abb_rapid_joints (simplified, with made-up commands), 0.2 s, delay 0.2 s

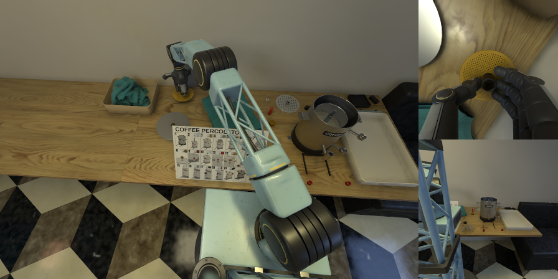R joints -28 72 3 48 -4 58 9, 858 452 66, 3 1 -100, 93 37 3, 26, tips 0 -24 175, 30 20 177, 0 25 178, -30 20 177. Torso joints 571. Base. Camera 7 210 925, 50 4 -86, 8 -100 0
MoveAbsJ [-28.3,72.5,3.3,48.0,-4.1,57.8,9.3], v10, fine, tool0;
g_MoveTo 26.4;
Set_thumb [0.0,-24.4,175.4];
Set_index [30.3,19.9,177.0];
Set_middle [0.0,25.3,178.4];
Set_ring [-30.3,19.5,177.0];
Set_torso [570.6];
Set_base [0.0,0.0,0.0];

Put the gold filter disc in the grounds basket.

MoveAbsJ [-21.5,60.1,4.7,68.7,-5.1,49.8,0.4], v500, fine, tool0;
g_MoveTo 11.5;
Set_thumb [0.0,-18.8,173.7];
Set_index [30.3,20.3,176.9];
Set_middle [0.0,17.9,177.0];
Set_ring [-30.3,19.9,176.9];
